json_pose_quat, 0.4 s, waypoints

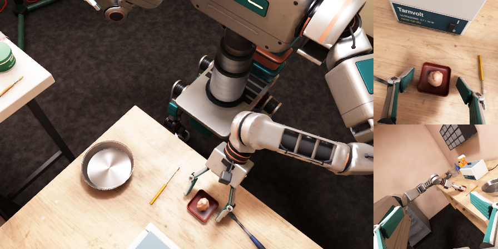R 375 -240 1183, 21 97 -7, 89 -22 -40, 144. L 616 280 906, 57 0 -82, 0 -100 0, 100. Camera 842 351 1744, -40 -28 -87, -63 77 5
{"right": {"position": [0.375, -0.240, 1.183], "rotation": [0.526, -0.651, -0.334, -0.434], "gripper": 0.144}, "left": {"position": [0.616, 0.280, 0.906], "rotation": [0.000, -0.954, 0.000, -0.300], "gripper": 0.100}}

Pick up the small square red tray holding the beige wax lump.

{"left": {"gripper": 0.029}}
